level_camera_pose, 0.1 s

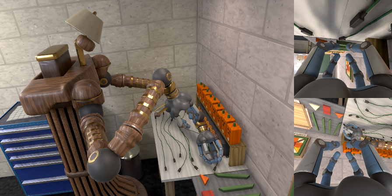R 148 574 863, 42 90 14, 38 -31 87, 35, tips 0 -28 179, 27 0 178, 0 27 178, -27 0 178. L 311 925 948, 19 64 -74, 54 56 62, 34, tips 0 27 179, 27 0 179, 0 -27 179, -27 0 179. Base. Camera 986, -5 44 89, 99 10 0
R537644466542590514538469587035t500500500i500500500m500500500r500500500 L578731487519564426554556562034t500500500i500500500m500500500r500500500 B500500500

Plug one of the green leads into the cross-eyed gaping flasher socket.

R537644466542590514538469587036 L577731487508564424563556554035i499500499
